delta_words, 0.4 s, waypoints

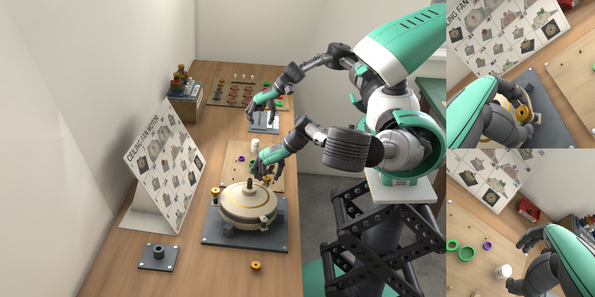R 168 775 1482, 0 100 0, -100 0 10, 51, tips 15 14 124, 23 80 125, 6 80 125, -10 40 66, -22 39 60. L 172 819 1179, 0 100 0, 100 0 -8, 35, tips 15 -22 124, 24 -71 126, 6 -72 125, -10 -40 66, -21 -39 59. Base. Camera 926, 2 52 85, 100 -3 0

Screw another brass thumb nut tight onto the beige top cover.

R away 1 tipaway 0 close 1t500501500i500500500m500499500r500500500l500500500 L left 2 away 1 ccw 52 tipleft 1 open 1t500500500i500499500m500500500r500500500l500500500 B500500500
